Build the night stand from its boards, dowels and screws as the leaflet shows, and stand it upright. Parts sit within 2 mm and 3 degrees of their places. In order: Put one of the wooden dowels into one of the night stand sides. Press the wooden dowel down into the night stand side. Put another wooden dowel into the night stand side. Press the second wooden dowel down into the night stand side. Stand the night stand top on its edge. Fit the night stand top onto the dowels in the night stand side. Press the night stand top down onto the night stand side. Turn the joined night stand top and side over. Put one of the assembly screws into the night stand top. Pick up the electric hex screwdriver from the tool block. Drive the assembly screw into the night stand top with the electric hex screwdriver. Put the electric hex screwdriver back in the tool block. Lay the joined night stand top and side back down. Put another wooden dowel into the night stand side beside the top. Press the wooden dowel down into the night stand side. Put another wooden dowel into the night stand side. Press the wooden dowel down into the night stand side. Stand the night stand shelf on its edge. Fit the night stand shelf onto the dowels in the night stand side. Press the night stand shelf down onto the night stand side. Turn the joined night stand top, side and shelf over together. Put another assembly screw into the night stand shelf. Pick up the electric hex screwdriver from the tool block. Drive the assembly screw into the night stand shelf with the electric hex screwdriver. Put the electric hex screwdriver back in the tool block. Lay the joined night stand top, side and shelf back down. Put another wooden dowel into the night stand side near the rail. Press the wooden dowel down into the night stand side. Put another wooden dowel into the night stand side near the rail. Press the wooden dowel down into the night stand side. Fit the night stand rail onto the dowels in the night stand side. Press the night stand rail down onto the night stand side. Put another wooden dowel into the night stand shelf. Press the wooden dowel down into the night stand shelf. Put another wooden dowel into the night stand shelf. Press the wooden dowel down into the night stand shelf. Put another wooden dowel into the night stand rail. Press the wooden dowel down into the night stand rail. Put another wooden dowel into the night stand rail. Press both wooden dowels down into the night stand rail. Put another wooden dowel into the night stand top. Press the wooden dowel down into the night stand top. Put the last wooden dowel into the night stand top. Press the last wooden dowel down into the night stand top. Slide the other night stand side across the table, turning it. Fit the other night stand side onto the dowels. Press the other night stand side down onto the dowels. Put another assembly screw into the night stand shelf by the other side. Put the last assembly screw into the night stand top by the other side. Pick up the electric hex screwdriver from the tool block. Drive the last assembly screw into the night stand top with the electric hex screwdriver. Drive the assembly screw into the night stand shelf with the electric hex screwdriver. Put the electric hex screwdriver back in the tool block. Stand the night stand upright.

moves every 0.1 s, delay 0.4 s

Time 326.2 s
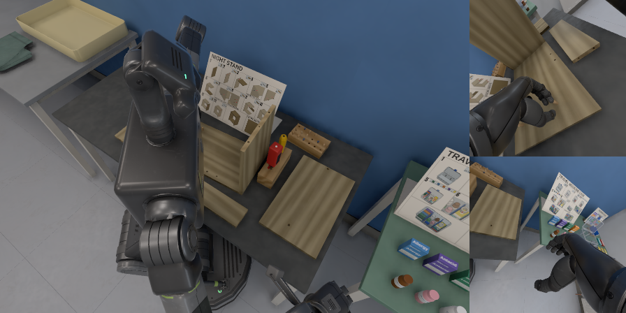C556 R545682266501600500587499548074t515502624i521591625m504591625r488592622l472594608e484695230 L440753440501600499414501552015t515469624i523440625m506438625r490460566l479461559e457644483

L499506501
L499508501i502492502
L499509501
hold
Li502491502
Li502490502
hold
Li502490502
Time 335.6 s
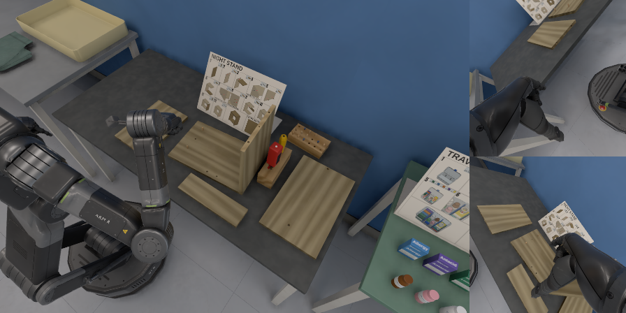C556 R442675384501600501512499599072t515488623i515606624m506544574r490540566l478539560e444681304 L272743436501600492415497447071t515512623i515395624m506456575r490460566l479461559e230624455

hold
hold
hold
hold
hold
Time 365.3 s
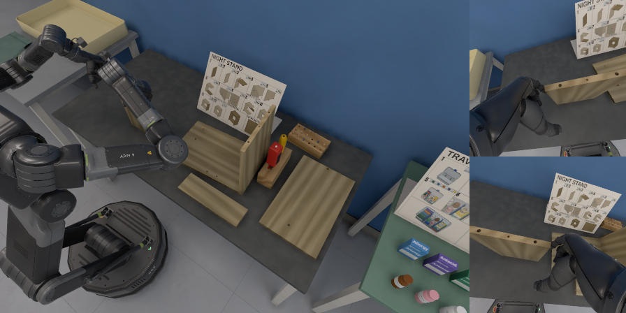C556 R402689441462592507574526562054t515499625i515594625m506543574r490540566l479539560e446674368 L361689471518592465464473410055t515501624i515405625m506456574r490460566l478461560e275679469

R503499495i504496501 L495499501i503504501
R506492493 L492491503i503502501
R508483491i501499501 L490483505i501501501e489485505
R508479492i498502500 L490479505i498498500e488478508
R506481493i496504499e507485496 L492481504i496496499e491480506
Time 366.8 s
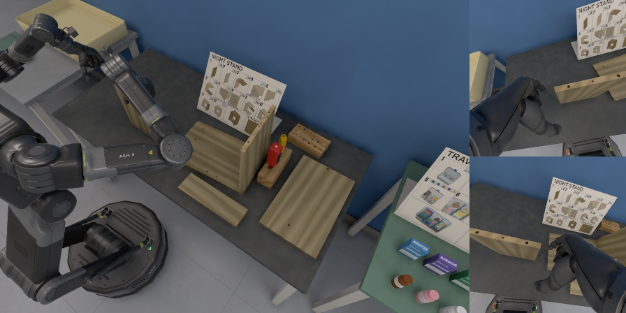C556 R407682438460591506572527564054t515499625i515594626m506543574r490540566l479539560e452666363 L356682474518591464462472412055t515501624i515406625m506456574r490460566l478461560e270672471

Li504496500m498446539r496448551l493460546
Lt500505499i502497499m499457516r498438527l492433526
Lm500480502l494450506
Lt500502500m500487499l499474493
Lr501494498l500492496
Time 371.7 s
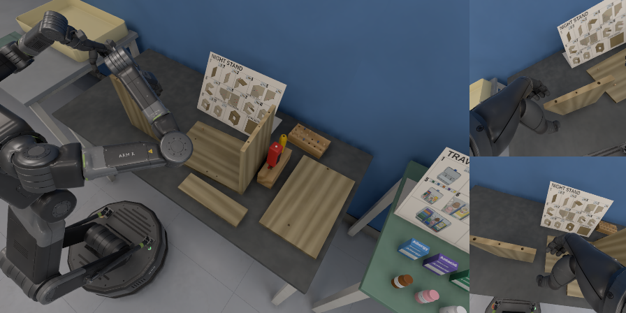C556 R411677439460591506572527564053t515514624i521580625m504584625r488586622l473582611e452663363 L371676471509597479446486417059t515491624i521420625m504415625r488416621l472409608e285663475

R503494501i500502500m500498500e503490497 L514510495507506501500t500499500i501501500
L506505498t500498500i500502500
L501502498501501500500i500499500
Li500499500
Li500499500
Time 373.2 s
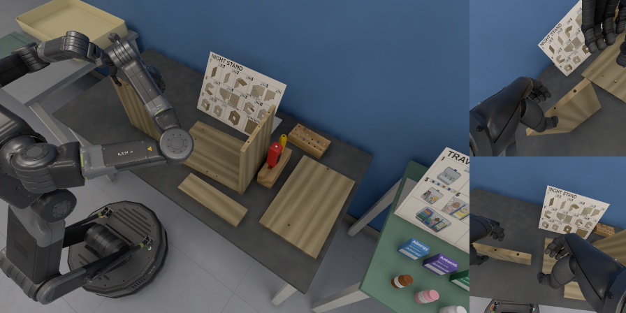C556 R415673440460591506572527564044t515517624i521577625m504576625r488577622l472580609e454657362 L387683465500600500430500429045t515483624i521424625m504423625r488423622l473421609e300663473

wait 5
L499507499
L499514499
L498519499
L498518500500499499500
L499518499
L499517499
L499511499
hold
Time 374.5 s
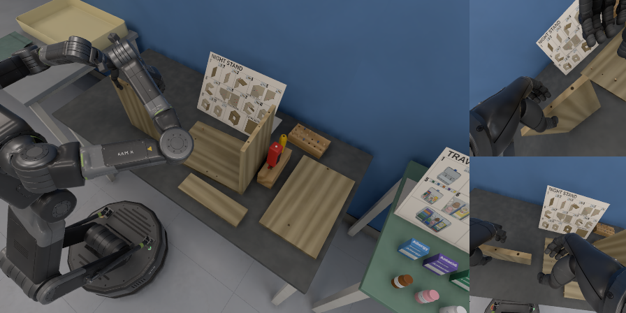C556 R415673440460591506572527564044t515517624i521577625m504576625r488577622l472580609e454657362 L387688465500600500430500429045t515483624i521424625m504423625r488423622l473421609e299665473

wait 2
Lt500495500i500505500m500505500r500505500l500505500
hold
Lt500495500i500505500m500505500r500505500l500505500
Lt500496500i500505500m500505500r500505500l500505500
Lt500496500i500505500m500505500r500505500l500505500
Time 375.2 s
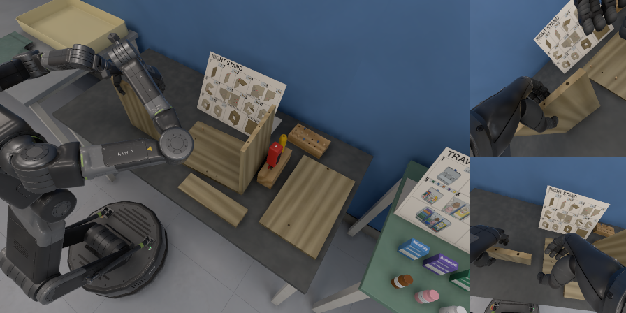C556 R415673440460591506572527564044t515517624i521577625m504576625r488577622l472580609e454657362 L387694465500600500430500428045t515483624i521424625m504423625r488423622l473421609e298669472

Lt500496500i500505500m500505500r500505500l500505500
Lt500495500i500505500m500505500r500505500l500505500
Lt500495500i500505500m500505500r500505500l500505500
Lt500495500i500506500m500505500r500505500l500505500
Lt500495500i500506500m500505500r500505500l500505500
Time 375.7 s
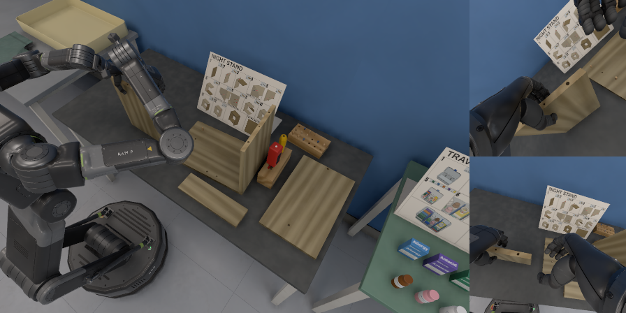C556 R415673440460591506572527564044t515517624i521577625m504576625r488577622l472580609e454657362 L387694465500600500430500428030t515476625i521432625m504432625r488431622l473429609e298669472

Lt500495500i500506500m500505500r500505500l500505500
Lt499500500i500501500m500505500r500505500l500505500
Lm500505500r500505500l500505500
Lt500496499i500504499m500500499r500506500l500506500
Lt502477493i500513496m500503498
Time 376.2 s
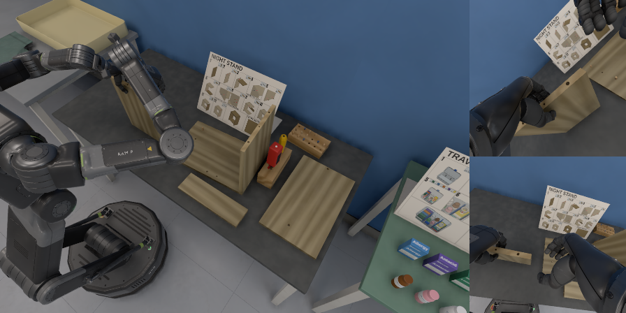C556 R415673440460591506572527564044t515517624i521577625m504576625r488577622l472580609e454657362 L387694465500600500430500428015t515470625i521439626m504439625r488439622l472437609e298669472

Lt505460482i499522491m500508495
Lt507451471i498528486m501513493r501508496
Lt506453472r501509496
Li496529485m501513494l500501500
hold
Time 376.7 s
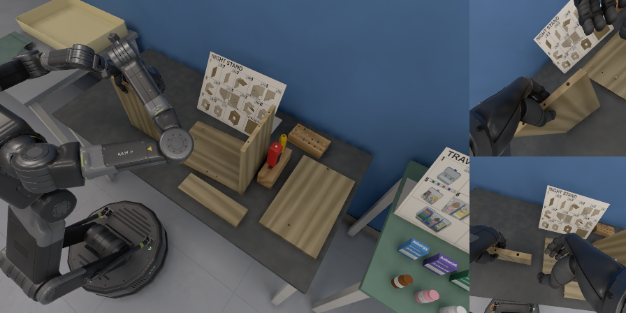C556 R415673440460591506572527564044t515517624i521577625m504576625r488577622l472580609e454657362 L387694465500600500430500428012t515469625i521441626m504443625r488446622l472446609e298669472

hold
L499493499
L499486500500500500500
L500475500500501500500
L501467500501504500500
L502469500501510500500
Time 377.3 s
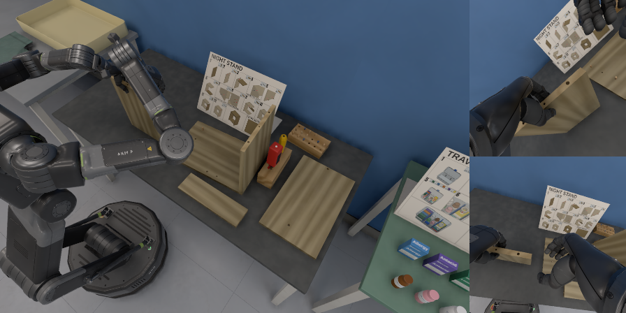C556 R415673440460591506572527564044t515517624i521577625m504576625r488577622l472580609e454657362 L387694465501600500430500428009t516466624i522441626m505443625r487446622l472447609e298669472

L503480501501516501500e498488504
L503489503501520501500e493491504
L503493504501521501500e493493503
L502492504500520501500t503454472i498530484e494495502
L503491503500520501500e496496502
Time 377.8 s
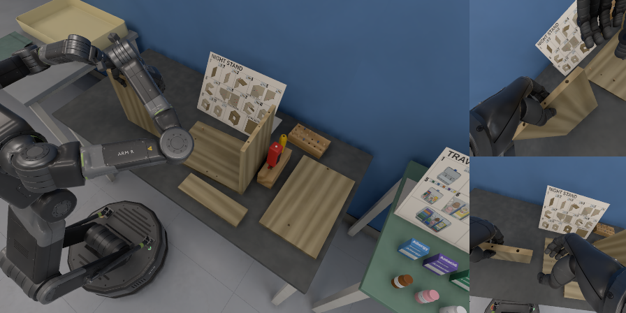C556 R415673440460591506572527564044t515517624i521577625m504576625r488577622l472580609e454657362 L388685465500600501426500433009t518466624i521441626m505444625r488448622l472447609e299665473

L503491503500521501500e499497501
L504490504500521501500e500496501
L505488505500521500500e502494501
L506487505499521500500t502454473i498531484r501507497e504493501
L507486506499521499500e508493500
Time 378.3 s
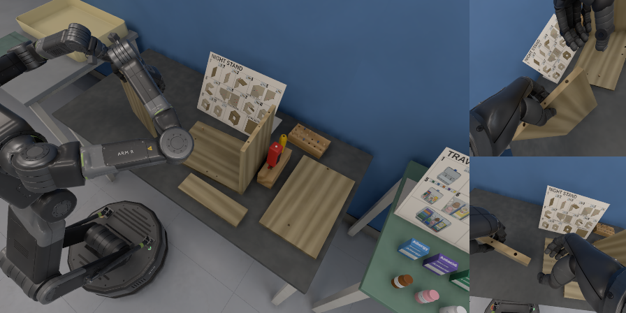C556 R415673440460591506572527564044t515517624i521577625m504576625r488577622l472580609e454657362 L389682467498600502408499461009t518466624i521441626m505444625r488448622l472447609e296662474

L509484506499520499500e512493499
L510484506499520499500e513491499
L511485505499519499500m500512494r502508496
L509488504499516498500
L506491502499512498500
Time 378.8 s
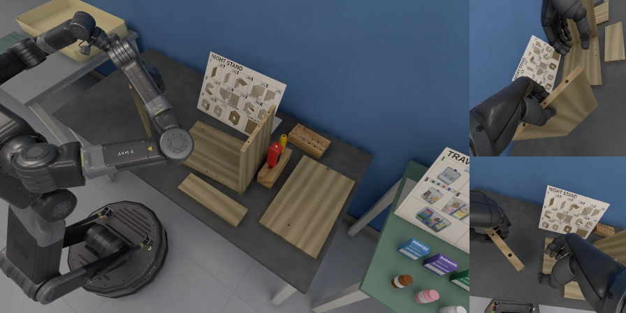C556 R415673440460591506572527564044t515517624i521577625m504576625r488577622l472580609e454657362 L392678470498600501400498495009t518466624i521441626m504444625r487448622l472447609e298660475

L503494501
L500495500t501454473r501507496
L499496499500500500500
L498496499
hold
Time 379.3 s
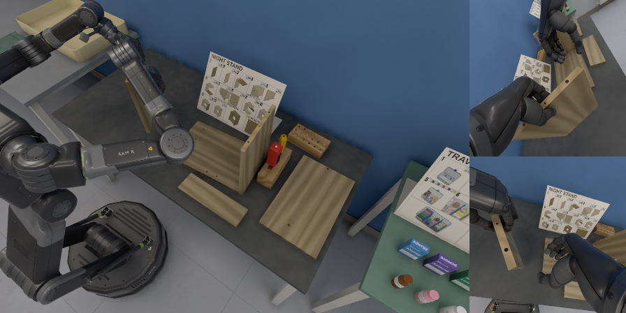C556 R415673440460591506572527564044t515517624i521577625m504576625r488577622l472580609e454657362 L398673472500600500403500523009t518466624i522441626m503444625r488448622l472447609e304657474

hold
Lt501454473r500506497
L498497499
hold
hold
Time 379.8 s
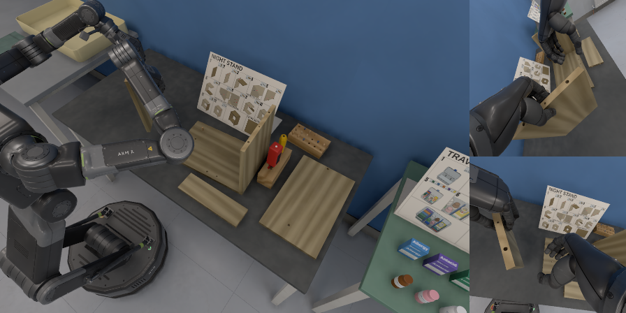C556 R415673440460591506572527564044t515517624i521577625m504576625r488577622l472580609e454657362 L398673473501600500403501525009t517467624i522441626m503444625r488448621l472447609e305656474

Lt501454473r501508496
hold
hold
B503496495
B509486481
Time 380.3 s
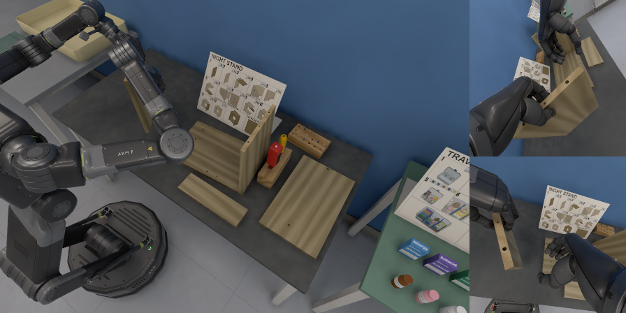C556 R415673440460591506572527564044t515517624i521577625m504576625r488577622l472580609e454657362 L398673473501600500403501525009t517466624i522441626m503444625r487447621l472447609e305656474

B517474465
B522466455
B522467457
Lt500455474r502508496 B516476470
hold
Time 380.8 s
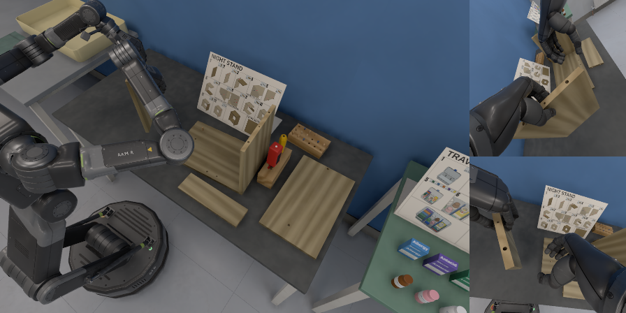C556 R417672439461592507573527563044t515517624i521577625m504576625r488577622l472580609e457657359 L401673472501600499404501527009t516466624i522441626m503444625r487448621l472447609e310656474

L485493502500500499500
hold
hold
hold
hold
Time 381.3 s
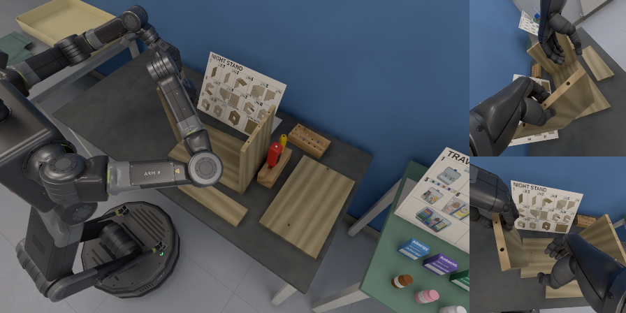C556 R447674426460591512580528553044t515517624i521577625m504576625r488577622l472580609e472657344 L435674460500600500408500539009t516467625i521442626m503444625r487448621l472447609e339657475

hold
hold
hold
hold
hold
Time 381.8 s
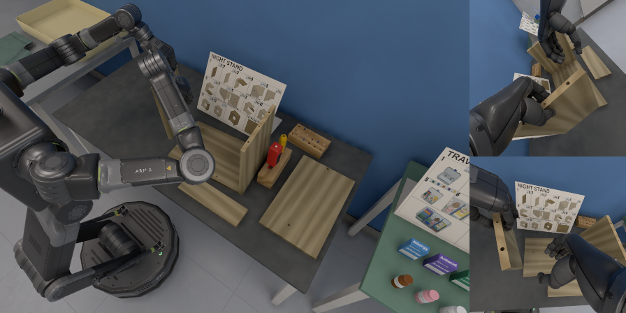C556 R443673428461591511580527554044t515517624i521577625m504576625r488577622l472580609e471658344 L430673462500600499408500539009t515467625i521442626m503444625r487447621l472447609e338656475

R497494495501496500500 L502498498500501500500
R493489491503491499500 L503498497
R489484487504486498500 L505499496500502500500
R487482487505482498500 L506499495500503500500
R489483489505480497500 L507500495500504500500
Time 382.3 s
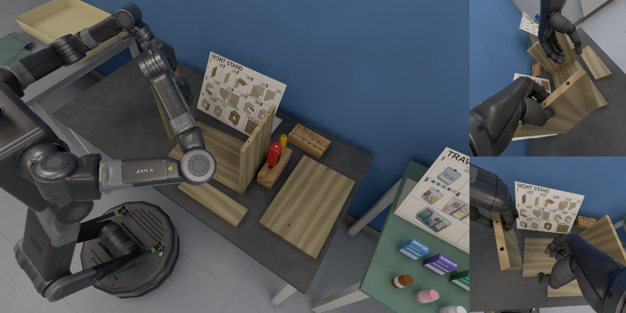C556 R442672427461592511580527554044t515517624i521577625m504576625r488577622l472580609e471657344 L430673462500600499408500538009t515467625i521442626m503444625r487447621l472447609e338656475

R491485491504480497500 L507500495500504500500
R493487494504480496500 L507500495500504499500
R494488495503480496500 L507500495500503499500
R495490497503480495500 L507500495500503500500
R495491497503480495500 L507500495501503500500
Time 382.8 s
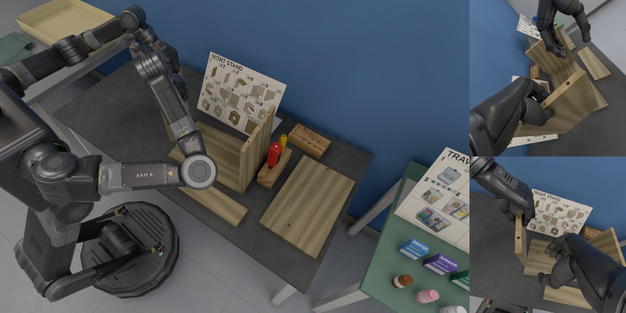C556 R439666422462592508566521572044t515517624i521577625m504576625r488577622l472580609e472656340 L433674460500600499409500542009t515467624i521442626m503444625r487447621l472447609e341656474

R496491498503480495500 L507500495501504500500t500454473i498531483
R496491498503480495500 L507500495500504500500
R496492499503480495500 L507500495500504500500
R496493499503480495500 L506500495500503500500
R496494500503480495500 L506500495500503499500
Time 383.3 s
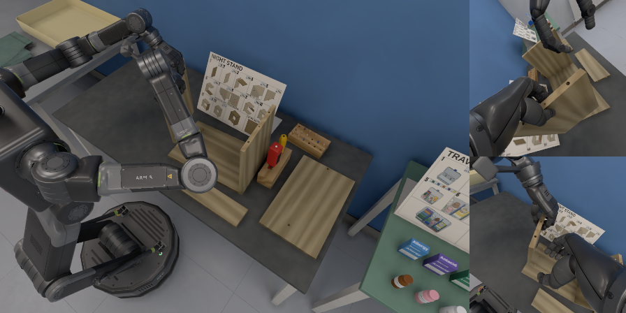C556 R437662420467594501540513591044t515517624i521577625m504576625r488577622l472580609e472656338 L437676458500600499412500547009t515467625i521442626m503444625r487447621l472447609e346656472

R496495500503480495500 L506499496500503499500
R496495500503480495500 L506499496500503500500
R496496499502480495500 L505499496500503500500
R496497499502480495500 L504499496
R496498500503480495500 L503499496500502499500
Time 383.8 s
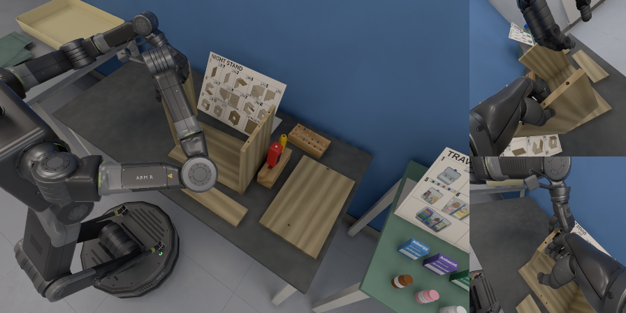C556 R436658420476597496508506600044t515517624i521577625m504576625r488577622l472580609e472655339 L441678456500600499415500552009t515467624i520442626m503444625r487447621l472447609e350656469

R496500501503480495500 L503499497500502500500
R496501502503480496500 L503499497500502500500
R496503502502480496500 L504498497500502500500
R497505502503480496500 L504498497501502500500
R497507503503480496500 L503498497501503500500
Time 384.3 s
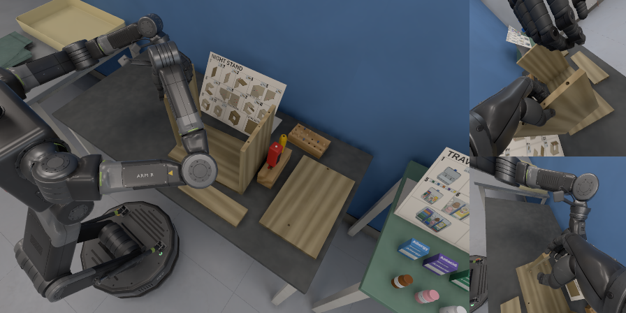C556 R435657419486599493475503597044t515517624i521577625m504576625r488577622l472580609e472656342 L445679454500600499417501556009t515467624i520442626m503444625r487447621l472447609e353656467

R498509504503479497500 L503498497
R498512506503479497500 L503498497500502499500
R498515507503480498500 L504498497500502499500
R499519508503480498500 L504499497500502500500
R500520509503480498500 L503498497500502500500
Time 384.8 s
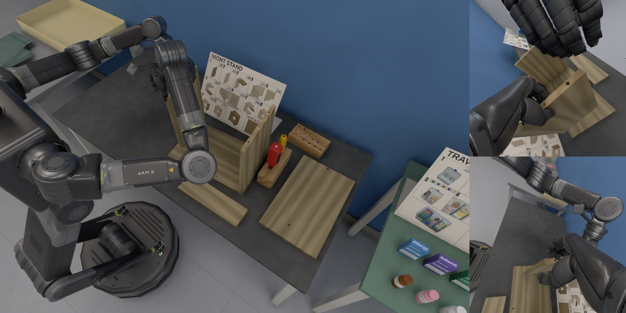C556 R435660421494600495444501583044t515517624i521577625m504576625r488577622l472580609e470658346 L447680453500600500419500559009t515467624i520442626m503444625r487447621l472447609e356656465

R500518508502483499500 L502498497500502500500
R499514507501488499500 L501497498
R498507503501494499500
R498502501
hold
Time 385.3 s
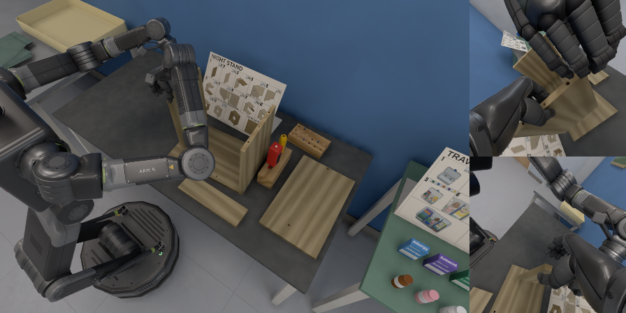C556 R435668424499600499420500560044t515517624i521577625m504576625r488577622l472580609e468663351 L450681452500600500421500562009t515467624i520442626m503444625r487447621l472447609e359655463

L498497499
hold
hold
hold
L498497499500501500500
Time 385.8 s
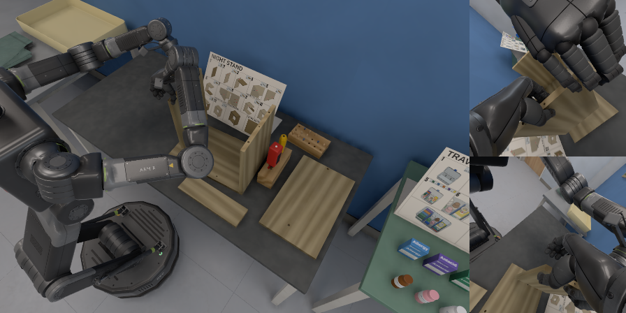C556 R436672426500600500413500550044t515517624i521577625m504576625r488577622l472580609e467664353 L450681451500600500422500563009t515467624i520442626m503444625r487447621l472447609e360655462

L498498499499501500500
L498499499499501500500
L498500499499501500500
L499500499499502500500
L499500499
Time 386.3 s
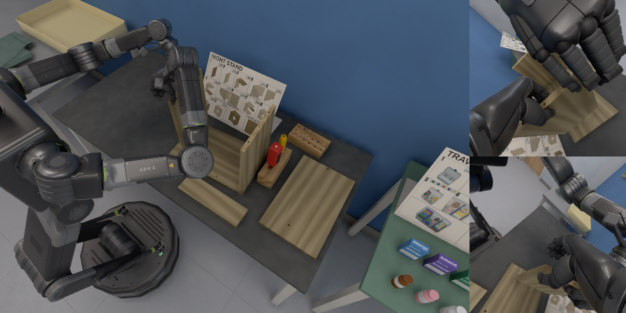C556 R436672426500600500414500550044t515517624i521577625m504576625r488577622l472580609e467664353 L450681451500600500422500563009t515467624i520442626m503444625r487447621l472447609e360655462

L498499499499501501500
L498498499
L498497499
hold
hold
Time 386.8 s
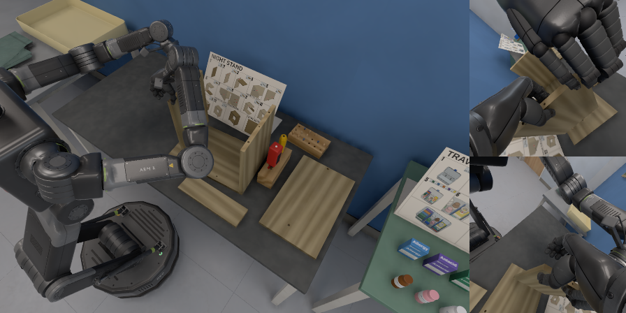C556 R436672426500600500414500550044t515517624i521577625m504576625r488577622l472580609e467664353 L451683451499600498424501565009t515467624i520442626m503444625r487447621l472447609e361656461

hold
hold
hold
hold
L498497500
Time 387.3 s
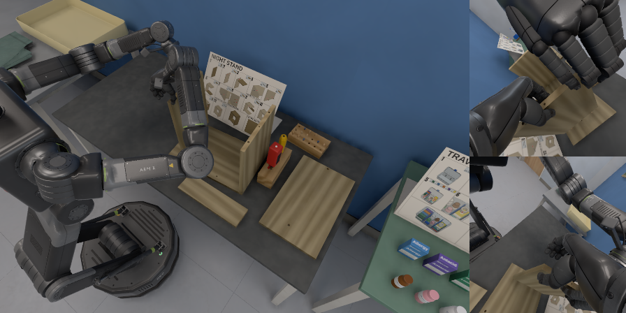C556 R436672426500600500414500550044t515517624i521577625m504576625r488577622l472580609e467664353 L450683451498600497424501565009t515467624i520442626m503444625r487447621l472447609e361656461

L497498500
hold
hold
L498496500501501499500
hold
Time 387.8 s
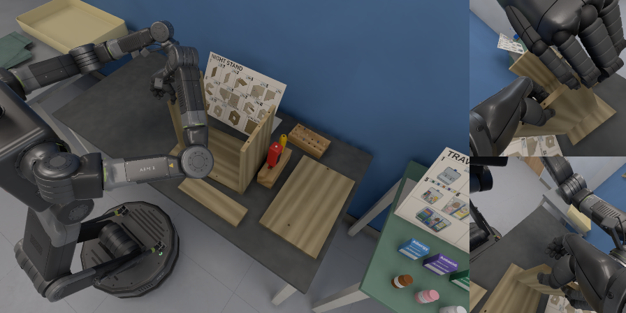C556 R436672426500600500414500550044t515517624i521577625m504576625r488577622l472580609e467664353 L450683451498600497424501565009t515467624i520442626m503444625r487447621l472447609e361656461

L498497499
L498497499500500500500
hold
hold
hold
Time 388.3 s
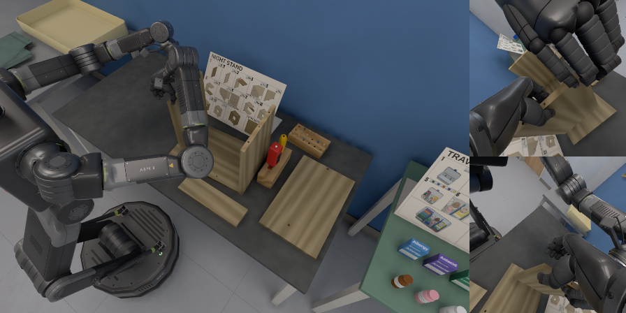C556 R436672426500600500414500550044t515517624i521577625m504576625r488577622l472580609e467664353 L450684451499600498424501566009t515467624i520442626m503444625r487447621l472447609e360656461

Lt500455474i499532483
hold
hold
L497496500499500500500
hold
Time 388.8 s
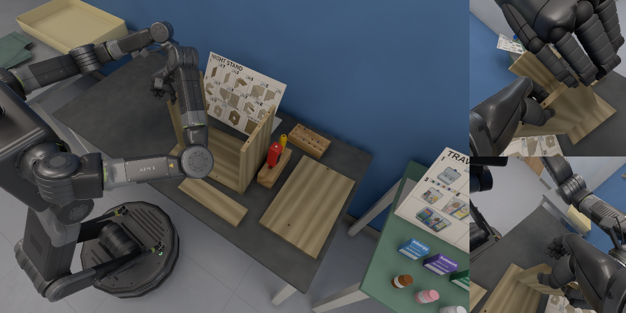C556 R436672426500600500414500550044t515517624i521577625m504576625r488577622l472580609e467664353 L450684451499600498424500566009t515467624i520442626m503444625r487447621l472447609e361656461

hold
L498496500500499500500
hold
L498495499
hold
